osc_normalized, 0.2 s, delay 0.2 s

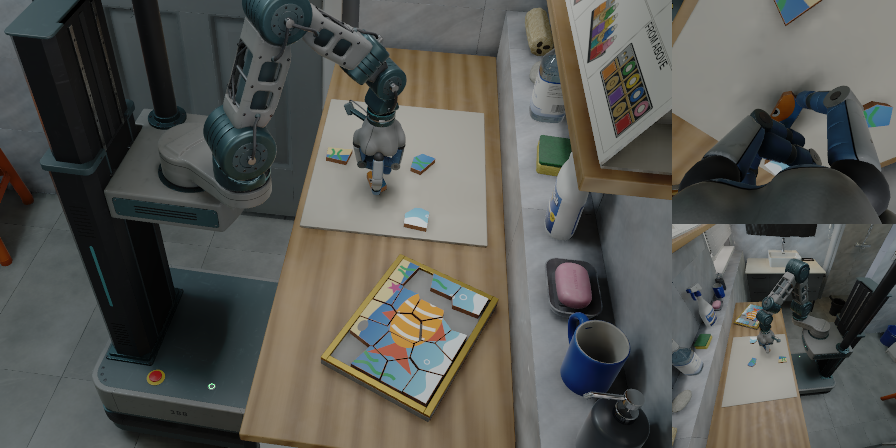R 448 87 43, 0 0 -100, 99 10 0, 0, tips 0 22 127, 35 0 159, 0 -18 94, -35 0 159. Base. Camera 537 -1071 1047, -11 70 -71, 99 17 2

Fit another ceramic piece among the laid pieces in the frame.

[0.079, -0.165, 0.052, 0.000, -0.001, 0.102, 1.00, 0.000, 0.000, 0.000, 0.000, 0.000, 0.000, 0.000, 0.000, 0.000, 0.000, 0.000, 0.000, 0.000, 0.000, 0.000]
